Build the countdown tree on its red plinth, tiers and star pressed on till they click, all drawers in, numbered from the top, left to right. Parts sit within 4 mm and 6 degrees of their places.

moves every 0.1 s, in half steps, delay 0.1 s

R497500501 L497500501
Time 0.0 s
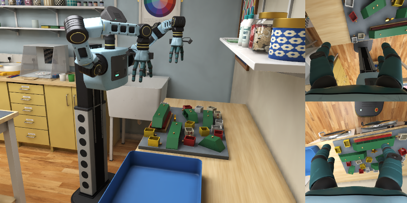C517 R489558546500600500538500593112t519434631i519566631m481566631r481434631e419503515 L538546625500600500463500407112t519566631i519434631m481434631r481566631e511505695

R498500503
R498500506507500497500
R500500514516502494500e488504497
R504500522531504489500e477506494
R509498533544508484500e466508494
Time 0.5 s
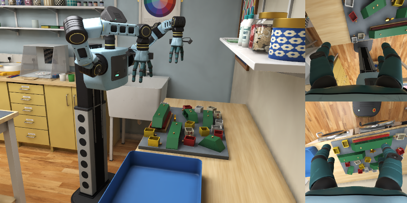C517 R489559548502600505538495592112t519434631i519566631m481566631r481434631e418504514 L538546625500600500463500407112t519566631i519434631m481434631r481566631e511505695

R518490541560512475500e455514492
R529476546573518467500e446524488
R545456544585526456500e438532485 L499498502
R563432532593538447500e433542482
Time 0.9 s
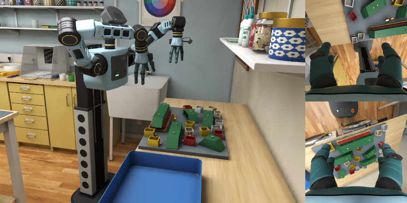C517 R493557555516592536541461582112t519434631i519566631m481566631r481434631e412505513 L538546625500600500463500407112t519566631i519434631m481434631r481566631e511505695

R578408506602552438500e431552478
R589390468605568433500e430566475
R595386419608586435500e433576474
R592404366607602444500e441588473
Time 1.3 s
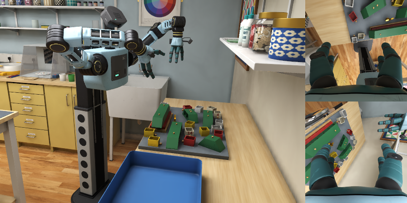C517 R506542556556550566536414535112t519434631i519566631m481566631r481434631e401513510 L538546625500600500463500407112t519566631i519434631m481434631r481566631e511505695

R581450321604616463500e451598472
R564524293600624490500e464604471
R540612293593624523500e479600474
R508704325584614561500e492596476
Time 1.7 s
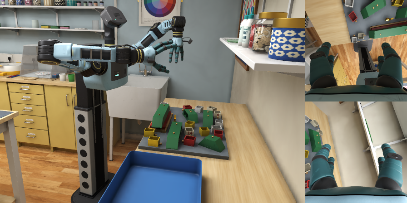C517 R520533528594504533517409463112t519434631i519566631m481566631r481434631e392527506 L538546624500600500463500407112t519566631i519434631m481434631r481566631e511505695

R470776386576594594500e506594477
R439800454562568616500e521588476
R427768504541538619500e542580473
R440696525514512608500
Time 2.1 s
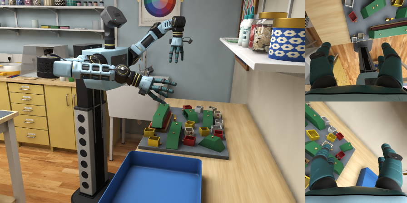C517 R517575507589544493522443421112t519434631i519566631m481566631r481434631e391541503 L538546624500600500463500407112t519566631i519434631m481434631r481566631e511505695

R458624523493490594500e579560471
R471574519481476583500e592538475 Le501496498
R473542516475466577500e595518477
R469520513472460575500e598496483 Le499498497
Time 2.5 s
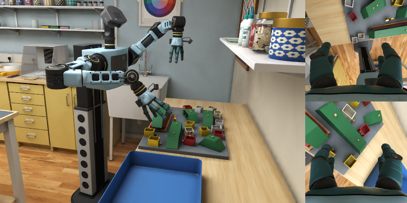C517 R509597510557582494550460423112t519434631i519566631m481566631r481434631e401551499 L538546624500600500463500407112t519566631i519434631m481434631r481566631e511504695

R464502507470458574500e594478488 Le498498496
R460484499468460570500e587466496
R456470490469464564500e575458500
R457460486470470559500e565452503
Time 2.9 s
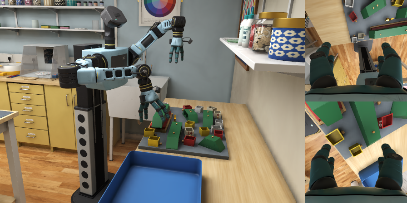C517 R503599511524597489579474444112t519434631i519566631m481566631r481434631e415549497 L538546624500600500463500407112t519566631i519434631m481434631r481566631e510504695

R458454484474474553500e556452506
R461452483479480546500e543454507
R468456483482484538500e538460508
R474462485486488529500e524468507
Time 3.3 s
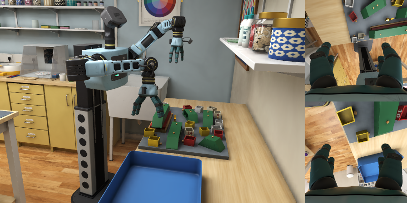C517 R496592508498597477591492459112t519434631i519566631m481566631r481434631e423542497 L538546625500600500463500407112t519566631i519434631m481434631r481566631e510504695

R482472491488492521500
hold
hold
hold
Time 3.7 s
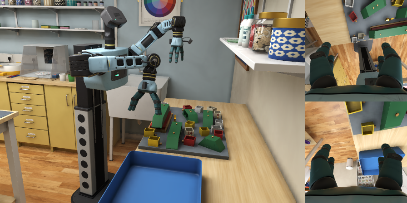C517 R493588506489595472593500463112t519434631i519566631m481566631r481434631e426538498 L538546625500600500463500407112t519566631i519434631m481434631r481566631e510504695

R497498501
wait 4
R498498503
hold
hold
R496498502
hold
hold
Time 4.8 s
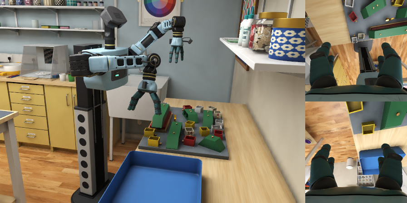C517 R493588506488595471593500463112t519434631i519566631m481566631r481434631e427538498 L538546625500600500463500407112t519566631i519434631m481434631r481566631e510504695

hold
R499496502 L498498503
R499486502e504486501 L498488503e506492499
R499472502e504472501 L498472503e506478499
R498462503e503460499 L496462502e504466498
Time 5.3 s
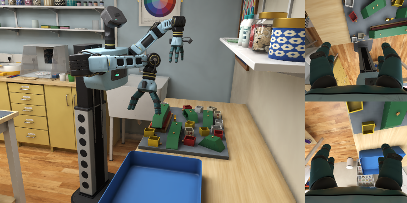C517 R493586506488595471593500463112t519434631i519566631m481566631r481434631e426538498 L538545625500600500463500407112t519566631i519434631m481434631r481566631e510504695

R498466503e503464499 L496466502e502466497
hold
L499490502
R499496502
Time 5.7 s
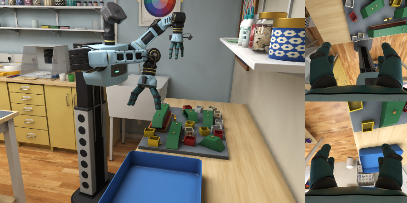C517 R493582506488595471593500463112t519434631i519566631m481566631r481434631e426532498 L538540625500600500463500407112t519566631i519434631m481434631r481566631e511499695

hold
hold
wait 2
B501501502
B502502505
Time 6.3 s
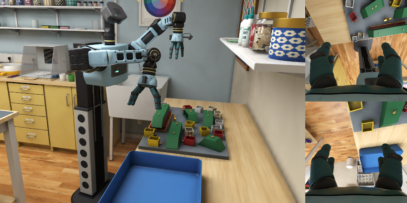C517 R493582506488595471593500463112t519434631i519566631m481566631r481434631e427532498 L538540625500600500463500407112t519566631i519434631m481434631r481566631e511499695

B504502509
B505503511
B507504514
B507505516
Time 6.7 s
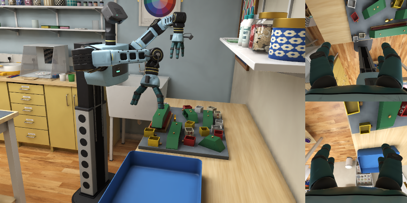C517 R497582508489595471594500465112t519434631i519566631m481566631r481434631e431532498 L540540627500600500465500406112t519566631i519434631m481434631r481566631e511499697

B508505517
B508505517
B508505516
B507505516
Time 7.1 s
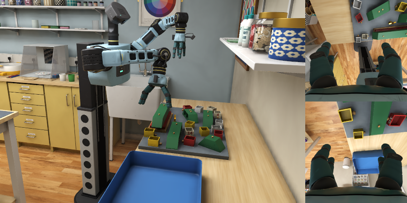C517 R506582512490595470595500469112t519434631i519566631m481566631r481434631e441532499 L543540633500600500469500405112t519566631i519434631m481434631r481566631e511499702

B506505514
B505504512
B504503509
B503501506
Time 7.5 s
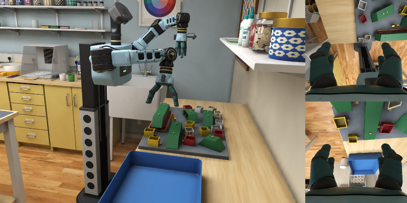C517 R514582517492595470596500473112t519434631i519566631m481566631r481434631e449532501 L546540639500600500473500404112t519566631i519434631m481434631r481566631e511499706

hold
B501500501
B501501502
B502501504
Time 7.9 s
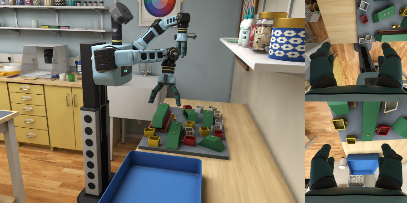C517 R516582518492595470597500474112t519434631i519566631m481566631r481434631e451532501 L547540640500600500474500403112t519566631i519434631m481434631r481566631e511499707

B503502506
B503502507
B503503508
B504502508
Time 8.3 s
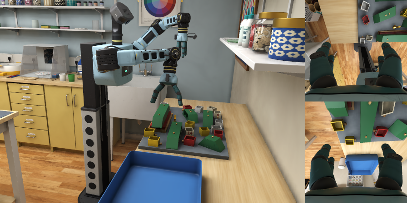C517 R519582519492595470597500476112t519434631i519566631m481566631r481434631e454532502 L548540642500600500476500403112t519566631i519434631m481434631r481566631e511499708

B504502508
B504502508
B503503508
B503502507
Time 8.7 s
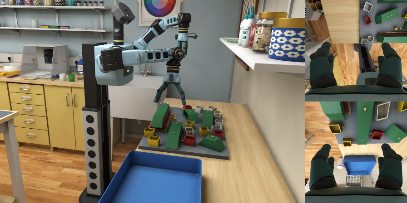C517 R523582522493595470598500478112t519434631i519566631m481566631r481434631e459532503 L549540646500600500478500403112t519566631i519434631m481434631r481566631e511499711

B503502506
hold
B501501502
B497498494
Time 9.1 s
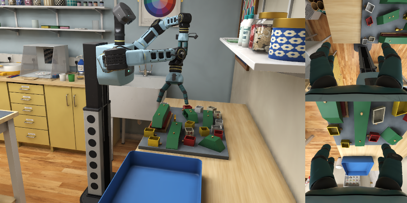C517 R526582524494595470598500480112t519434631i519566631m481566631r481434631e462532504 L550540648500600500479500402112t519566631i519434631m481434631r481566631e511499712

B492496484
B492496482
hold
hold
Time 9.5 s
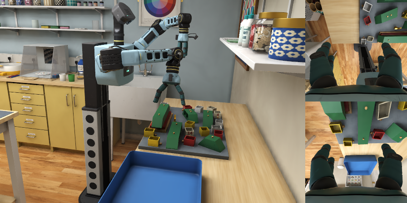C517 R520582520492595470597500477112t519434631i519566631m481566631r481434631e456532503 L548540644500600500476500403112t519566631i519434631m481434631r481566631e511499710

hold
hold
hold
hold
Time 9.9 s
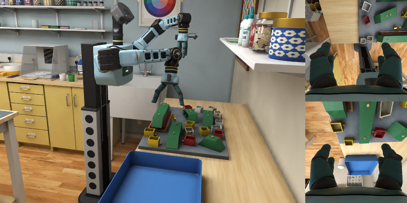C517 R520582520492595470597500476112t519434631i519566631m481566631r481434631e455532503 L549540644500600500476500403112t519566631i519434631m481434631r481566631e511499709

hold
hold
hold
hold
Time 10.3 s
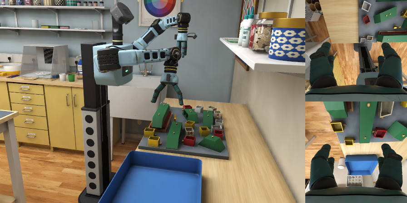C517 R519581520493595470597500476112t519434631i519566631m481566631r481434631e455532503 L548540643500600500476500403112t519566631i519434631m481434631r481566631e511499709

hold
hold
hold
hold
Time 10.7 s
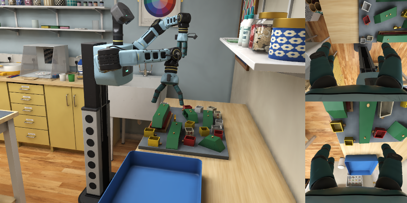C517 R520582520492595470597500476112t519434631i519566631m481566631r481434631e455532502 L548540643500600500476500403112t519566631i519434631m481434631r481566631e511499709

R503510499t500507500i500493500m500493500r500507500
R508524498t500512500i500488500m500488500r500512500
R517548497500498500500t500512500i500488500m500488500r500512500
R526570493500496500500t500511500i500489500m500489500r500511500
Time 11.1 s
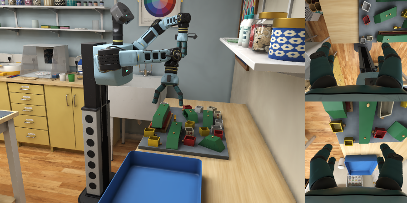C517 R520583520492595470597500476104t519440631i519561632m481561632r481439632e456532503 L548540643500600500476500403112t519566631i519434631m481434631r481566631e511499709

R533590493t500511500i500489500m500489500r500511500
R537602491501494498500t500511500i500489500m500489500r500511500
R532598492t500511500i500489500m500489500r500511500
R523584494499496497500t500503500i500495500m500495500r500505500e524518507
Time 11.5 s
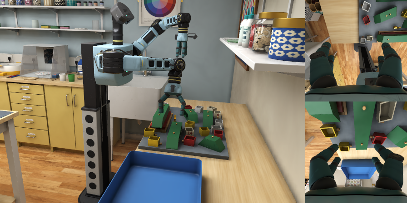C517 R525596518492595470597501478077t519454631i519548632m481548632r481452631e460535503 L548540643500600500476500403112t519566631i519434631m481434631r481566631e511499709

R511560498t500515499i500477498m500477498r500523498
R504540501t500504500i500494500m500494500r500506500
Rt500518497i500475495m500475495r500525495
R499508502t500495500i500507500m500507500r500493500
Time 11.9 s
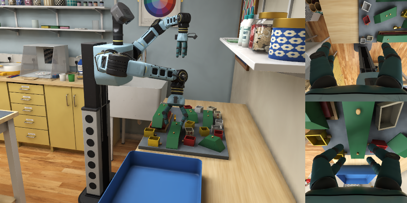C517 R528608517493595470598500479050t519466631i519532631m481532631r481468631e463538504 L548540643500600500476500403112t519566631i519434631m481434631r481566631e511499709

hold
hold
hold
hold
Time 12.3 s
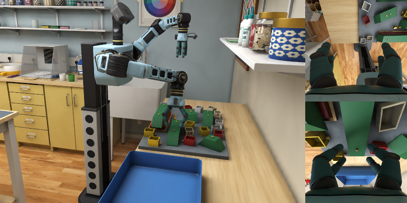C517 R529609517494595470598500479057t519463631i519536631m481536631r481464631e464538504 L548540643500600500476500403112t519566631i519434631m481434631r481566631e511499709

hold
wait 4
R501494510
R502488518
R506486528
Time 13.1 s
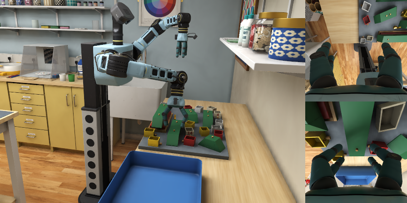C517 R529608518494595470598500479061t519461631i519539631m481539631r481461631e464538504 L548540643500600500476500403112t519566631i519434631m481434631r481566631e511499709

R507488533
R507492533
R505498532
R503504521
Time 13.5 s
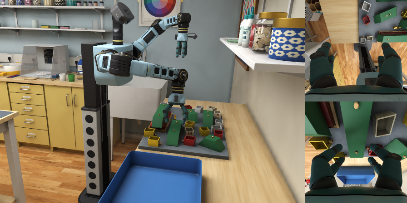C517 R530607523494595470598500479061t519461631i519539631m481539631r481461631e466538506 L548540643500600500476500403112t519566631i519434631m481434631r481566631e511499709

R501510513
hold
hold
hold
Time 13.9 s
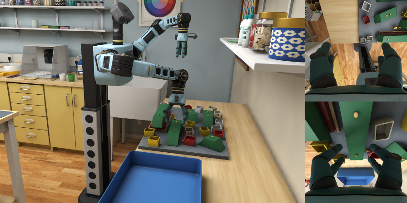C517 R531608525494595470598500479061t519461631i519539631m481539631r481461631e468538506 L548540643500600500476500403112t519566631i519434631m481434631r481566631e511499709

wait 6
R497508501
R497518501
R497534501
R497544501
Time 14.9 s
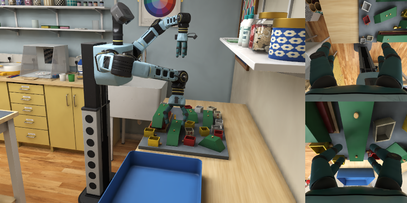C517 R530610525494595470598500479061t519461631i519539631m481539631r481461631e468539506 L548540643500600500476500403112t519566631i519434631m481434631r481566631e511499709

R499544502
R497536501
R499520502
hold
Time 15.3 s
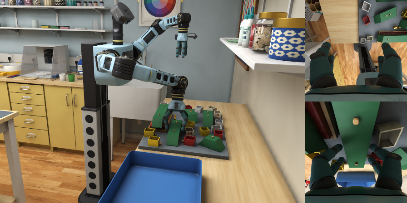C517 R530617525493595470598500479061t519461631i519539631m481539631r481461631e469541507 L548540643500600500476500403112t519566631i519434631m481434631r481566631e511499709

hold
hold
Rt500505500i500495500m500495500r500505500
R497500501
Rt500505500r500505500
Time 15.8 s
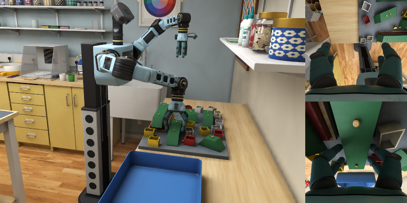C517 R530617525494595470598500479058t519463631i519537631m481537631r481463631e470542507 L548540643500600500476500403112t519566631i519434631m481434631r481566631e511499709

Rt500505500i500495500m500495500r500505500
Rt500502500
Rt500506499i500490499m500490499r500510499
Rt500511497i500482496m500482496r500517496
Rt500513497i500479495m500479495r500519495
R499496502m500480495
R499488502
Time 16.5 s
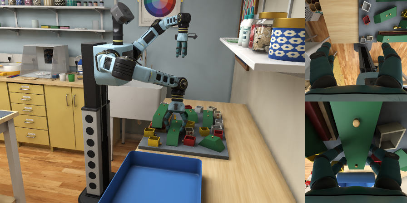C517 R530618525494595470598500479047t519469630i519532631m481532631r481469631e469542507 L548540643500600500476500403112t519566631i519434631m481434631r481566631e511499709

R499476502
R499456502500498500500e496478499
R499438504500494500500
R504420508502478501500
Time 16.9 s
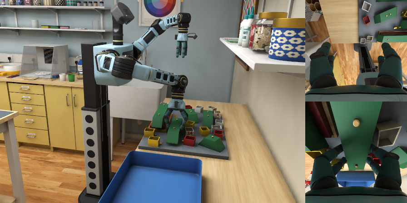C517 R530614525494595470598500480047t519469630i519532631m481532631r481469631e469541507 L548540643500600500476500403112t519566631i519434631m481434631r481566631e511499709

R510410514502460501500
R516410520504436501500
R516418527504416501500
R514430533504402501500
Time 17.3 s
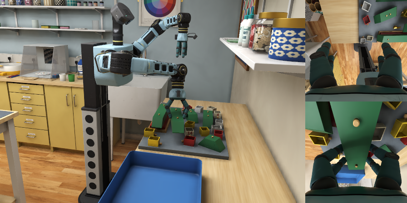C517 R533600527501596471600500504047t519469630i519532631m481532631r481469631e466536506 L548540643500600500476500403112t519566631i519434631m481434631r481566631e511499709

R511442538502394501500e472482491
R504458541502390501500e472488491
R500468543500390500500e471492490
R497478544500390500500
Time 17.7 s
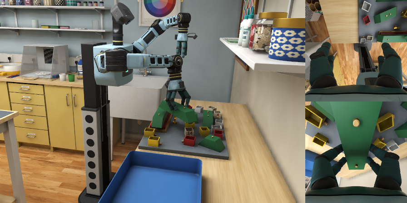C517 R535591533516596477581500558047t519469630i519532631m481532631r481469631e462533504 L548540643500600500476500403112t519566631i519434631m481434631r481566631e511499709

R494484544500390500500
R492488545500390500500
R489492545498388499500
R489494545499388497500
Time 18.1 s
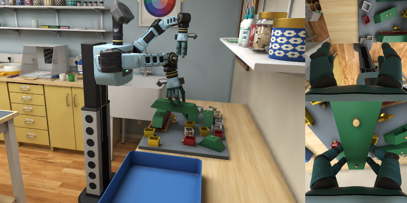C517 R534589540526596491533500595047t519469630i519532631m481532631r481469631e457534503 L548540643500600500476500403112t519566631i519434631m481434631r481566631e511499709

R489498545499388497500e482506495
R488500547501390498500e488502497
R488502547501390498500
R488502547501390498500
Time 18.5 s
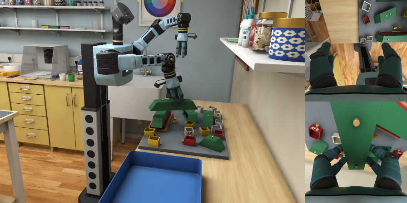C517 R533589548528596508471500596047t519469630i519532631m481532631r481469631e453535502 L548540643500600500476500403112t519566631i519434631m481434631r481566631e511499709

R487504549501390498500
R488504550501390498500
R487506549503394499500
R488510543503406499500e538502511
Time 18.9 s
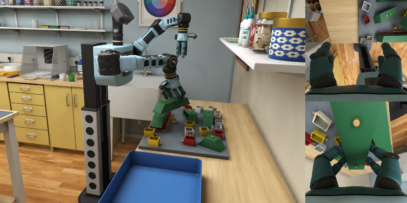C517 R531590556519595523422500562047t519469630i519532631m481532631r481469631e455536502 L548540643500600500476500403112t519566631i519434631m481434631r481566631e511499709

R491514535503422499500e532498509
R492518526501446498500
R494516516501468498500
hold
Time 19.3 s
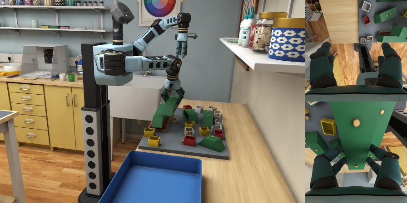C517 R529592561507595530403500525047t519469630i519532631m481532631r481469631e460537503 L548540643500600500476500403112t519566631i519434631m481434631r481566631e511499709

R498504503
hold
hold
hold
R497498501
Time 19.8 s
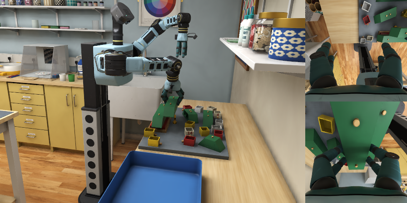C517 R529594562507595531402500521047t519469630i519532631m481532631r481469631e461537504 L548540643500600500476500403112t519566631i519434631m481434631r481566631e511499709

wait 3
R490498508
R480500516498498499500
R465502527
R449506536497498501500
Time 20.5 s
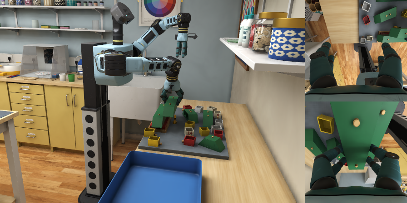C517 R528594563507595531402500521047t519469630i519532631m481532631r481469631e461537503 L548540643500600500476500403112t519566631i519434631m481434631r481566631e511499709

R442506543
R439508544
R452510535
R466514525
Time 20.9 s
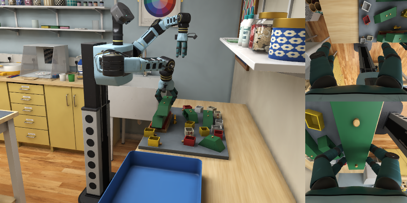C517 R520595569507595529402500520047t519469630i519532631m481532631r481469631e459538503 L548540643500600500476500403112t519566631i519434631m481434631r481566631e511499709

R481514514
R491512506
R496510502
hold
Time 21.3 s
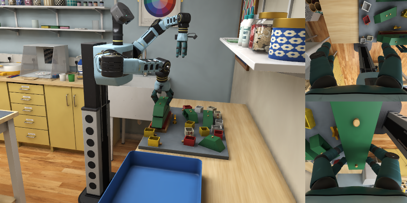C517 R516597572506595529402500520047t519469630i519532631m481532631r481469631e458539502 L548540643500600500476500403112t519566631i519434631m481434631r481566631e511499709

R497504501
hold
hold
hold
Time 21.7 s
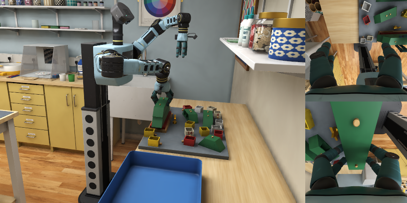C517 R516598572506595530402500520047t519469630i519532631m481532631r481469631e458539502 L548540643500600500476500403112t519566631i519434631m481434631r481566631e511499709

R497500501t500520495i500468489m500468489r500531490
R497504501t500531489i500453477m500454477r500545478
R497508501t500532488i500452476m500453476r500547477
R497510501t500531488i500453476m500454477r500546477
R497514501t500530489i500454477r500545478
R497516501m500455478
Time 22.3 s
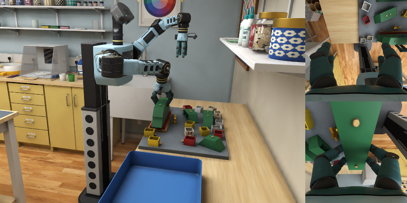C517 R516599572506595530402500520046t519469630i519531631m481531631r481469631e458539502 L548540644500600500476500403112t519566631i519434631m481434631r481566631e511499709

R497516501i500455478r500544479
R498518499
hold
R498516499
